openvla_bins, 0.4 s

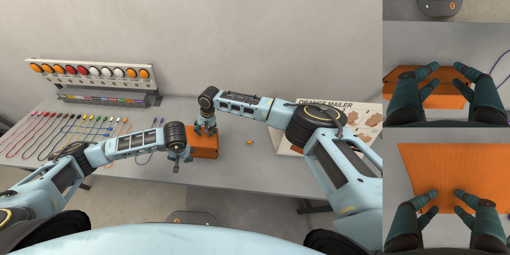R 69 21 665, 0 60 80, -100 -7 6, 30, tips 18 -23 131, 19 23 131, -19 23 131, -19 -23 131. L -44 131 584, 2 48 87, -100 -7 6, 25, tips 19 21 131, 19 -21 131, -19 -21 131, -19 20 131. Base. Head 4 53. Camera 654, 0 -60 -80

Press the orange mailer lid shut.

127 138 137 128 128 128 69 129 128 128 128 128 128 128 128 128 128 128 128 62 109 120 109 127 128 58 128 128 128 128 128 128 128 128 128 128 128 128 128 128 128 128 128
